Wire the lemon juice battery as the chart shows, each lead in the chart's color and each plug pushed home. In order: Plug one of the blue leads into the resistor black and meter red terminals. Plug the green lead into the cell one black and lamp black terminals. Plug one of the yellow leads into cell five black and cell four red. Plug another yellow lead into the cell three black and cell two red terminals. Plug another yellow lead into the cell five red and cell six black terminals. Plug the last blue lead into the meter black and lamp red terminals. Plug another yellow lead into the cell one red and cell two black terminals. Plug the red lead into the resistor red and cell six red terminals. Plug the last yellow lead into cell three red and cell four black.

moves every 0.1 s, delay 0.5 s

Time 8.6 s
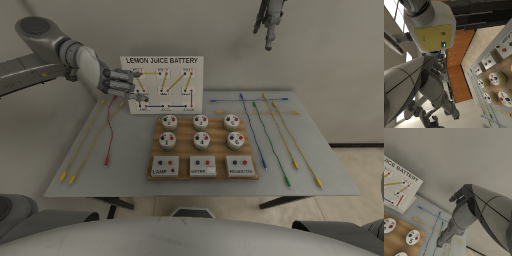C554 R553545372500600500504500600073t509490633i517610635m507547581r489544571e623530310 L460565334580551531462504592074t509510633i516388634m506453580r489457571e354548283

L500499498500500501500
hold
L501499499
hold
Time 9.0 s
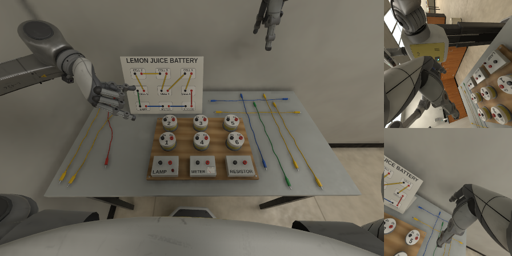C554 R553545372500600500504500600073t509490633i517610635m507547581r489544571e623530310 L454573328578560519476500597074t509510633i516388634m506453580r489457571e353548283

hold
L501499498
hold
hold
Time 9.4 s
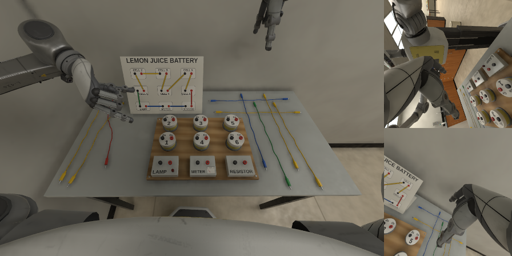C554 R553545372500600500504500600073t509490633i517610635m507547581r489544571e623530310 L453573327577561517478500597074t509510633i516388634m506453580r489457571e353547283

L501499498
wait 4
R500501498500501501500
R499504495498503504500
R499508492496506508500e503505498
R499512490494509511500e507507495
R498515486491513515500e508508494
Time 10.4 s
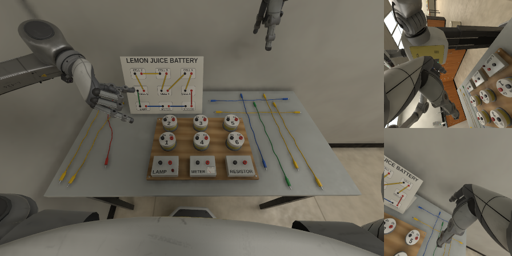C554 R553545372500600500504500600073t509490633i517610635m507547581r489544571e623530310 L453573327577561517478500597074t509510633i516388634m506453580r489457571e353547283

R497518483488516518500e509511493
R497519481486519519500e511512491
R497520478483523521500e512512489
R497520476480527522500e513511487
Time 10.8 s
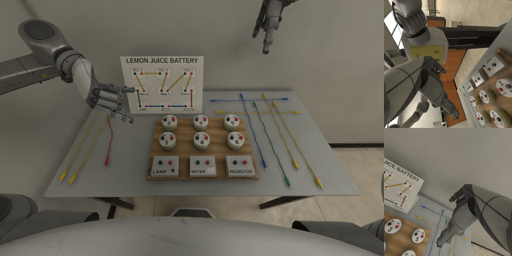C554 R552548370492600496510505599073t509490633i517610635m507547581r489544571e624531310 L453573327577561517478500597074t509510633i516388634m506453580r489457571e354547283

R498520474477530522500e512513487
R499518473474533522500e513514485
R500516473470535520500e515514483
R502516473467537518500e513512483
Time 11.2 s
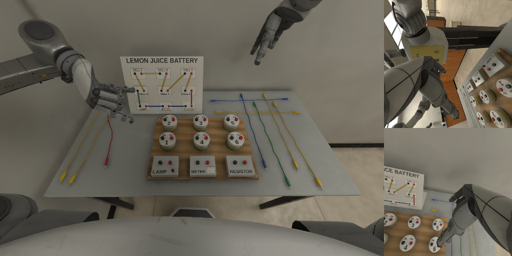C554 R549556362464592484530528591073t509490633i517610635m507547581r489544571e628535306 L453573327577561517478500597074t509510633i516388634m506453580r489457571e353548283

R503514473465539516500e514512481
R505512473463540514500e513511480
R506511474461539511500
R507510475460537509500
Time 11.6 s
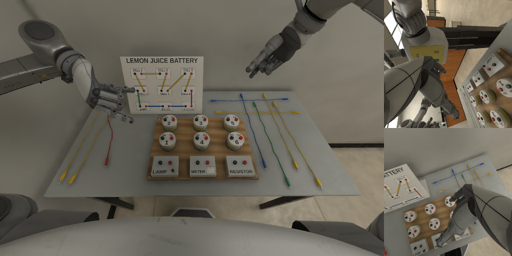C554 R546563352429568482550568554073t509490633i517610635m507547581r489544571e635540299 L453573327577561517478500597074t509510633i516388634m506453580r489457571e353547283

R507508476460535506500
R508506477460532504500
R507505478461529503500e508507485 L500499499
R507504480464526501500e507507487
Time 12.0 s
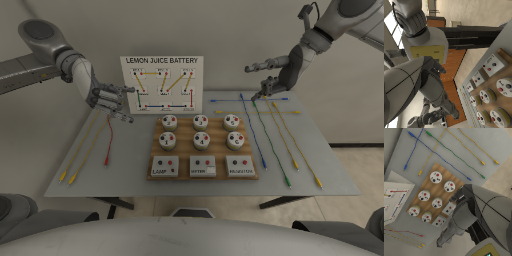C554 R547568342410544502543589482073t509490633i517610635m507547581r489544571e641545290 L453573327577561517478500597074t509510633i516388634m506453580r489457571e353548283

R506502482467523500500e506505488
R505501484470519500500
R504500487474515500500
R504499490480512500500
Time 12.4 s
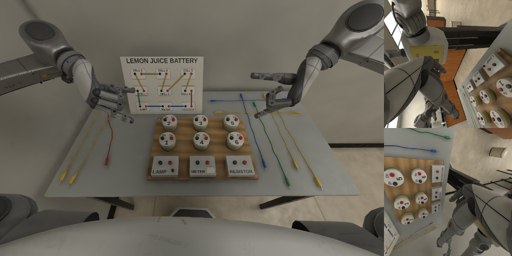C554 R550572333413544523510561421073t509490633i517610635m507547581r489544571e646546281 L453573327577561517478500597074t509510633i516388634m506453580r489457571e353548283

R502499492486508500500
R501500495492504500500e501505500
R500500497496502500500
hold
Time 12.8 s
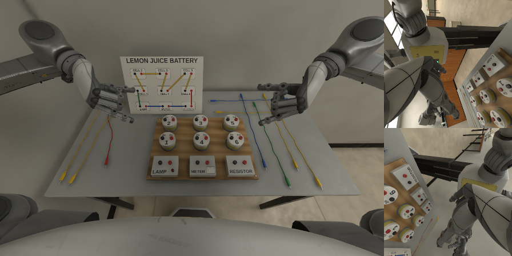C554 R553573326422557526481518404073t509490633i517610635m507547581r489544571e649547275 L453573327577561517478500597074t509510633i516388634m506453580r489457571e353548283

R500499499
hold
hold
hold
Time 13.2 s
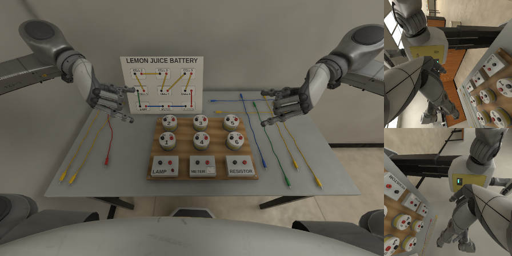C554 R554573324425561523471500404073t509490633i517610635m507547581r489544571e650547272 L453573327577561517478500597074t509510633i516388634m506453580r489457571e353548283

hold
R500499498
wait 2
R500499498
hold
B501498491
R500499499 B503493475
B506488458
B507485445
B508483438
B508483438
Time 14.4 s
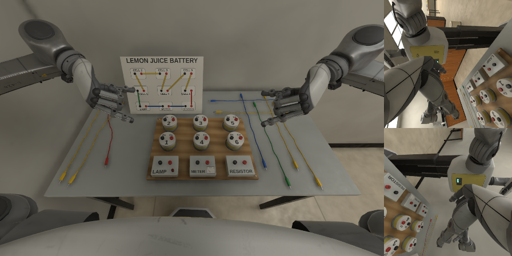C554 R554573323425561523470500405073t509490633i517610635m507547581r489544571e650547272 L453573327577562517478500597074t509510633i516388634m506453580r489457571e353548283

B507485445
B505489457
B503494475
hold
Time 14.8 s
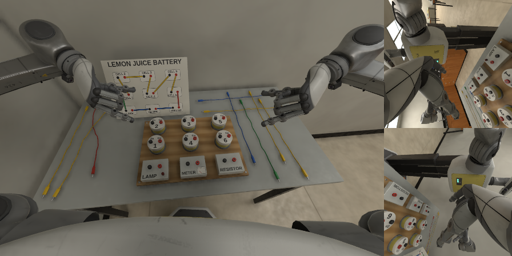C554 R554573323425562523470500405073t509490633i517610635m507547581r489544571e651547272 L454573327577561518478500597074t509510633i516388634m506453580r489457571e354548284

hold
hold
hold
hold
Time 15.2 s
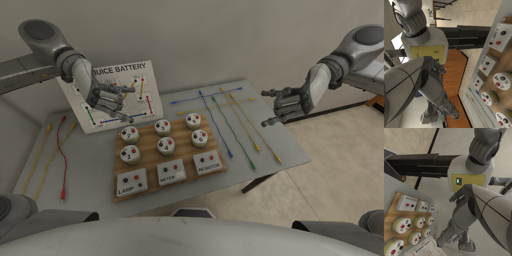C554 R554573323424561523470499405073t509490633i517610635m507547581r489544571e649547271 L453573327577562517478500597074t509510633i516388634m506453580r489457571e352548283

hold
hold
hold
hold
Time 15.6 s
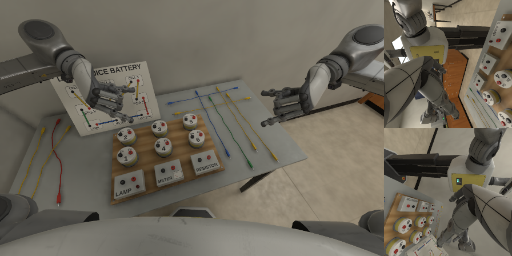C554 R554573323425562523470500405073t509490633i517610635m507547581r489544571e650547272 L453573327577561517478500597074t509510633i516388634m506453580r489457571e354548283

hold
hold
hold
hold
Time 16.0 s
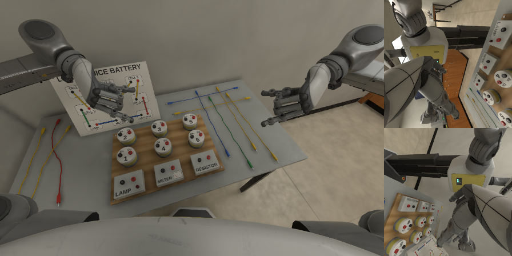C554 R554573323425561523470499405073t509490633i517610635m507547581r489544571e649547272 L453573327577562517478500597074t509510633i516388634m506453580r489457571e353548283

hold
hold
hold
hold
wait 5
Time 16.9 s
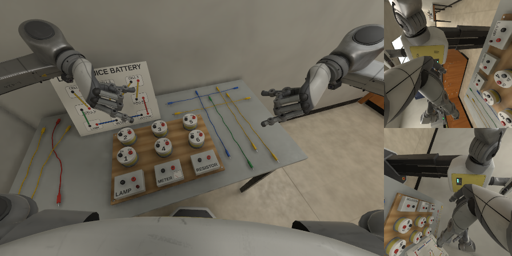C554 R554573323425561523470500405073t509490633i517610635m507547581r489544571e650547272 L453573327577562517478500597074t509510633i516388634m506453580r489457571e353548283

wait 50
R499503499499501499500t501505501i500497501
R498507499497503497500t501509501i499493501
R496513500494506493500t502511500i500490500
R494518501491509491500t502510500i500490500
R493522502489510490500t502510499i500491499
R493524502489510489500t502510496i500491496
R493524502489510489500t503510492i500490492
R493524502489511489500t503510490i500490490
R493523502489510489500t502509492i500491492
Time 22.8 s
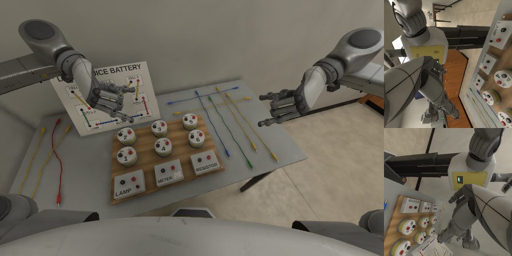C554 R553577324429566524466497406060t510499634i516603636m507547581r489544571e649548273 L453573327577562517478500597074t509510633i516388634m506453580r489457571e353548283

R493523502489510489500t502510496i500491496
R493524503490510488500i501490499
R493525503490511488500t501505500i501490500
R493524503489511489500i501494500
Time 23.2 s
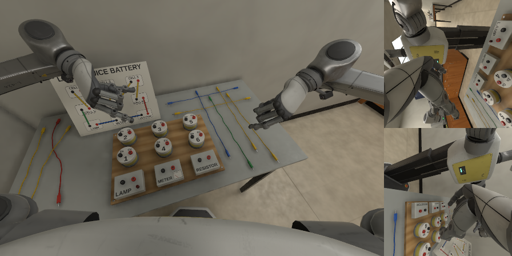C554 R551588325444580521451488414040t513512630i517589632m507547581r489544571e647549278 L453573327577562517478500597074t509510633i516388634m506453580r489457571e353548283

R493524503489510489500t501503500i501495500
R493524503490510489500
R493525503490510489500t501505500
R494525503489511489500t501505500
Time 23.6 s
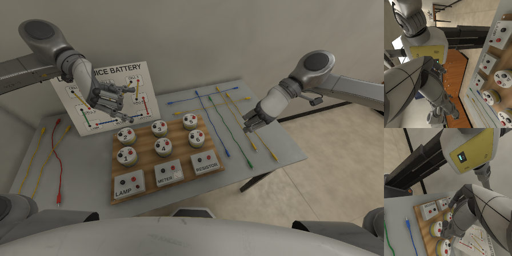C554 R548599326461591514436484425022t515524622i517577624m507547581r489544571e644552285 L453573327577562518478500597074t509510633i516388634m506453580r489457571e353548283

R493525503489511489500t500504499i500495498m500500499
R493524504490510489500t500502500i499500500
R494525504490510489500
R494525504490510489500m500500501
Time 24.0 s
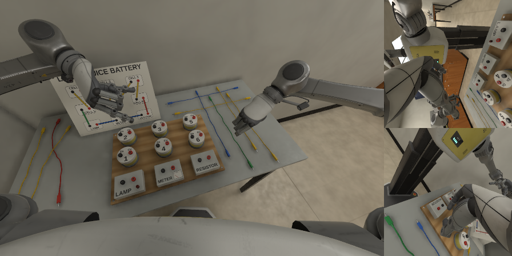C554 R546610327479598503423485438015t516527622i518570624m507547581r489544571e639554292 L453573327577562518478500597074t509510633i516388634m506453580r489457571e353548283

R494526504490510490500i500501500
R495527503492509492500
R496529501494506494500
R498530500497503496500
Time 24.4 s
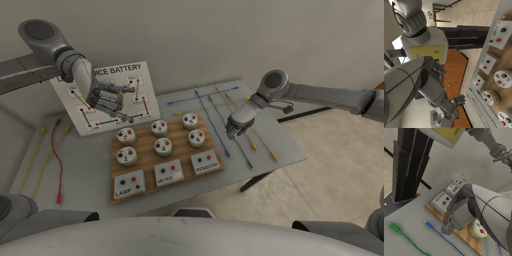C554 R544621329495599488412490454009t517532622i518567623m507547580r489544571e633558300 L453573327577562518478500597074t509510633i516388634m506453580r489457571e353548283

R500528499
R501521499
R500514498
R500506499
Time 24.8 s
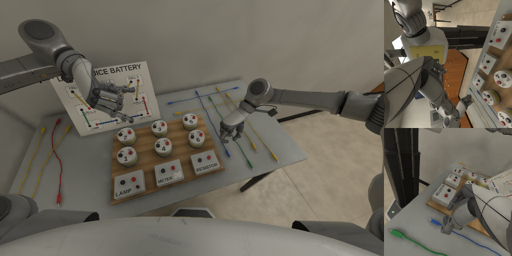C554 R542633330506596473405497468010t517532622i518569624m507547581r489544571e627563306 L453573327577562518478500597074t509510633i516388634m506453580r489457571e354547283

hold
hold
R501499499
hold
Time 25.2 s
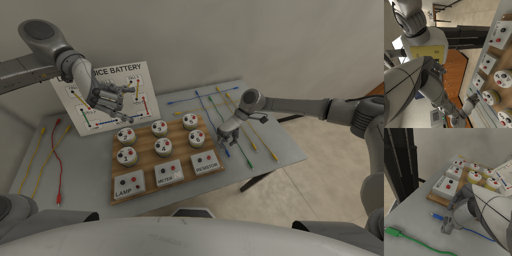C554 R541645330509595470405500470010t517532622i518569624m507547581r489544571e623569308 L453573327577561518478500597074t509510633i516388634m506453580r489457571e353547283

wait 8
R502503496
R504506492
R505510487
R505512485
R504512488
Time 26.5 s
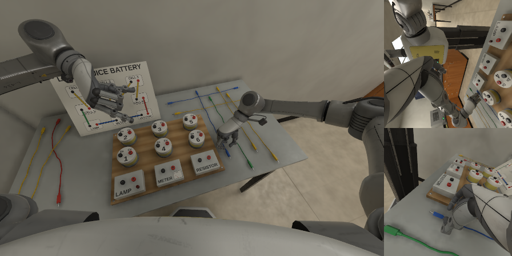C554 R541646330509595471405500470010t517532622i518569624m507547581r489544571e623570308 L453573327577561517478500597074t509510633i516388634m506453580r489457571e353547283

R502511494
R501508497
R500505499
hold
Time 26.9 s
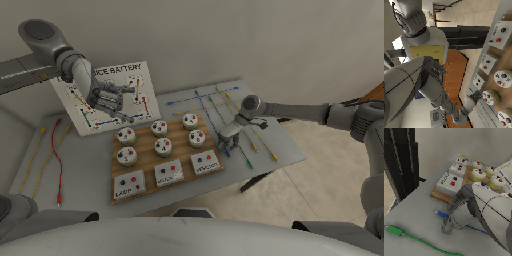C554 R543650327509595470405500470010t517532622i518569624m507547581r489544571e624571306 L453573327577561517478500597074t509510633i516388634m506453580r489457571e353547283

R501504499
hold
hold
hold
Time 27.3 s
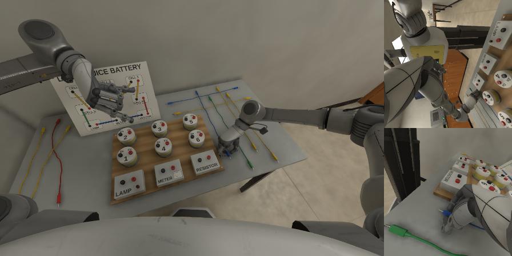C554 R543653325509595471405500470010t517532622i518569623m507547581r489544571e625573305 L453573327577561518478500597074t509510633i516388634m506453580r489457571e354548283

R501503499t500504499i500496499m500500498r500500499
R501502499t501507499i501493498m500500496r500500497
Rt500507498i501493497
Rt500506499i501494498m500500497r500500497
Rt500503500i500497500m500500497r500500497
Rt500501501i500500501m500500497r500500497
R500500498t500501501i500499501m500500497r500501497
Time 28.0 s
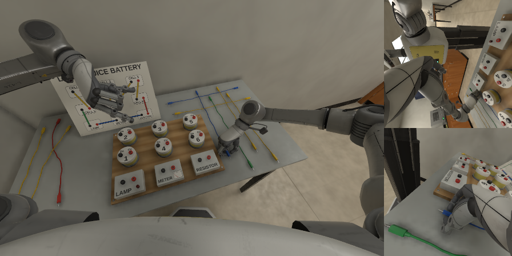C554 R543653325509595471405500470009t517533621i518568623m507547580r489544571e625573305 L453573327577561518478500597074t509510633i516388634m506453580r489457571e354548284

Rt500502500m500501497
hold
Rt500503500i500498500
Rt500503500m500500501
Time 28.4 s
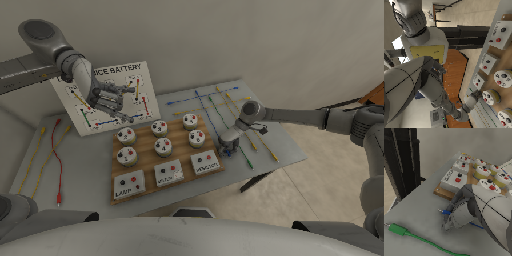C554 R543654325509595471404500470001t518538620i519562621m507547575r489544567e625573305 L453573327577561517478500597074t509510633i516388634m506453580r489457571e353548283

Rt500503500
hold
hold
hold
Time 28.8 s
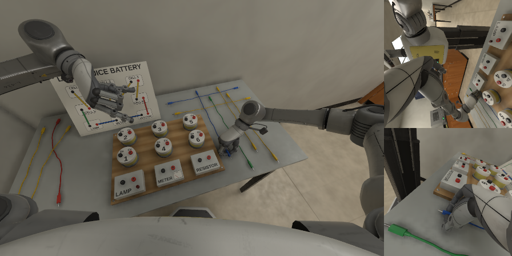C554 R543654325509595471405500470001t518538621i519562622m507548572r489545564e625573305 L453573327577561517478500597074t509510633i516388634m506453580r489457571e353548283

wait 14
R501498498 Lt501496500i500506501
R501494498 Lt501493501i500510501
R501487499501500501500t500504500i501497499 Lt502490501i500511501
R503479500503499502500m500500499 Lt502490500i500510500
R506472502507497505500t500502500i500498500 Lt502489500i500510498
R509468503511495507500 Lt502490497i500511494
R512466503513494509500t500502499i500497499 L503500499t502490493i500510491
R513465504513493510500m500500501e519479482 L506502501501500501500t502490490i500510490
R513465504513493510500t500503499e518482480 L513506505502501501500t502490491i500509494
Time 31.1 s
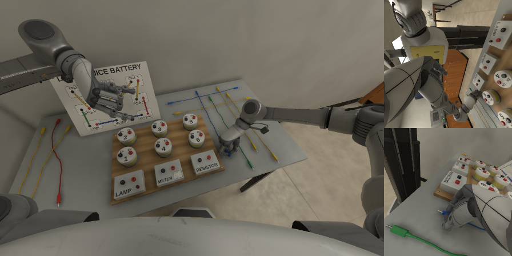C554 R543651324508595471405499470000t518539621i519561623m507548572r489545564e626572304 L453573327577561517478500597062t510503634i516398635m506453580r489457571e353547283

R513465505514493510500t500504499i500496499m500500499r500501499e517486478 L520510509503502502500t502490495i501510498
R513466505514493510500t501505498i501495498m500500498r500501498e516485478 L527513512504503502500t502492498i501507500
R513466505514493510500t500506498i501494498m500500497r500501497e515488477 L530515512505503502500i501505500
R513466505514494510500t500507497i501494497m500501498e514490476 L531515513506503503500t501496500i501505500
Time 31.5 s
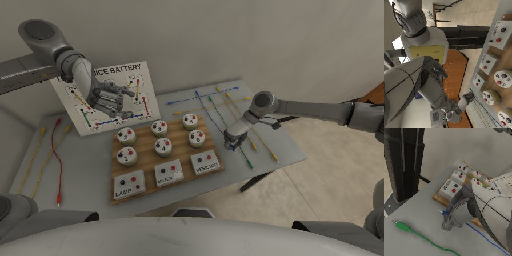C554 R546638327501599486407495464000t518540622i519561623m507548571r489545564e633564299 L453573327577561517478500597040t512489631i516412630m506453580r489457571e354548283

R513466504514494510500t500507497m500501498r500501498e512488478 L530515513505503503500t500496500
R512466504514493510500t501508497i502493497 L530515512505503503500
R512467504514493510500t501508497 L530515512505503502500i500503499
R512466505514493510500 L530515513505503502500t501493498i501508497m500500498r500500498
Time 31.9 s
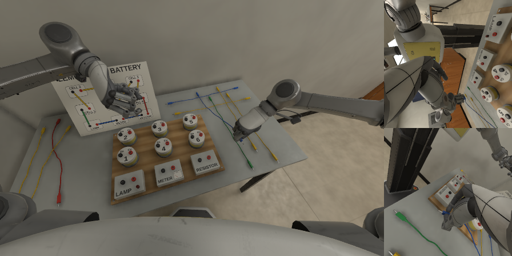C554 R551623330486599506412491453000t518539622i519561623m507548571r489546563e641556289 L461578331576563518481496598022t515477622i517424624m506453580r489457571e358552292

R512467505514493510500 L530515513505502503500t500498500i499500500m501500500r500500501
R512467505514493510500 L530515513505502503500m500500501r500500501
R512467505514493510500 L529515512506503502500i499496501m500500501
R512467505514493510500 L529515512506503502500
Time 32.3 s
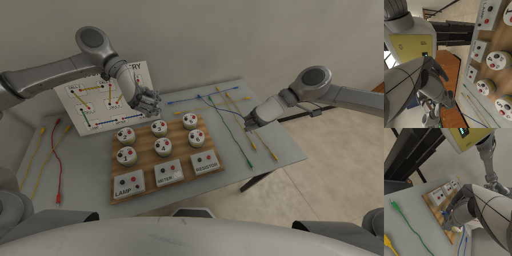C554 R556608333471593524419490442000t518540622i519561623m507549568r489547560e647550278 L474584337574564518486488598015t516472622i518429624m506453580r489457571e368557305

R511468505513494510500 L529515513505503503500
R510471505512495509500 L529515513505503503500
R509475505511495507500 L528516512505502502500
R506478503509496506500 L527515512505502502500
